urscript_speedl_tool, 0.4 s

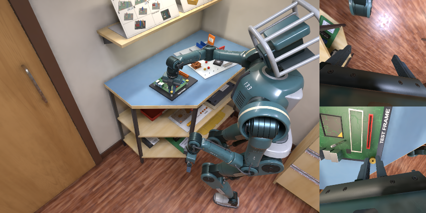R 63 840 917, 0 100 0, 92 0 -40, 17. L 158 1027 541, 0 100 0, -31 0 -95, 110. Base. Camera 1697, -1 73 68, 100 2 0

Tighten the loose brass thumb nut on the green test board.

speedl(in_tool([0.000, 0.001, 0.001, -0.01, 0.00, -1.76]), a=5) # right
rq_move(182) # right
speedl(in_tool([0.000, 0.000, 0.000, 0.00, 0.00, 0.00]), a=5) # left
rq_move(0) # left
set_base([0.000, 0.000, 0.000])
